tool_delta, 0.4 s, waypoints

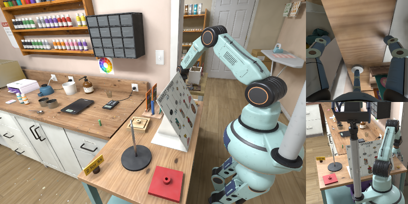R 202 584 1073, -3 100 1, -85 -2 -52, 139, tips 0 -77 146, 67 39 147, -67 38 146. Base. Camera 603, -2 49 87, 100 5 0

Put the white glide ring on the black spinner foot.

R502499501500500500475t500512500i489493499m511494500
